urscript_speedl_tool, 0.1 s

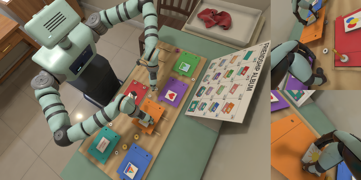R -31 708 104, 1 100 0, 85 -1 -53, 51, tips 13 10 105, 18 74 106, 3 73 105. L 14 713 302, 0 100 0, -11 0 99, 15, tips 14 -20 90, 14 -58 92, 5 -37 60. Base. Camera 1551, -12 93 36, 99 13 0

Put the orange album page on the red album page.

speedl(in_tool([0.043, -0.190, -0.049, 0.00, 0.00, 0.00]), a=5) # right
rq_move(141) # right
set_thumb([0.000, 0.000, 0.000]) # right
set_index([0.000, 0.000, 0.000]) # right
set_middle([0.000, 0.000, 0.000]) # right
speedl(in_tool([-0.090, -0.020, 0.069, 0.00, 0.00, 0.00]), a=5) # left
rq_move(208) # left
set_thumb([0.000, 0.000, 0.000]) # left
set_index([0.000, 0.000, 0.000]) # left
set_middle([0.000, 0.000, 0.000]) # left
set_base([0.000, 0.000, 0.00])
